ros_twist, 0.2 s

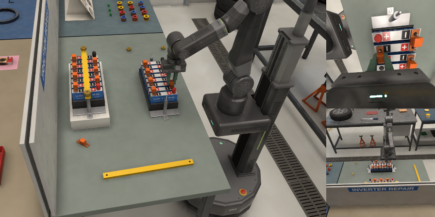R 392 -39 107, 0 -1 -100, 100 1 0, 19. Base. Camera 765 1121 1067, -21 -70 -68, -97 21 8

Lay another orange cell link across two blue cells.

twist: {linear: {x: 0.000, y: 0.000, z: -0.016}, angular: {x: 0.00, y: 0.00, z: 0.00}}
gripper: {position: 0.000}
cmd_vel: {linear: {x: 0.000, y: 0.000}, angular: {z: 0.00}}
